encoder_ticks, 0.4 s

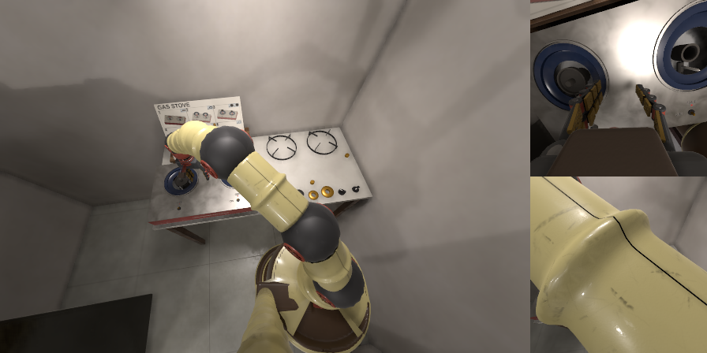R joints -51 37 25 68 0 49 51, 472 550 147, 1 1 -100, -1 -100 -2, 71. Torso joints 243. Base. Camera 42 201 955, 48 1 -88, 3 -100 1
1467,2468,2329,2826,2052,2602,2631,71,243,0,0,2048

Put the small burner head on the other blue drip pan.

1543,2320,2406,3001,2053,2506,2677,71,243,0,0,2048
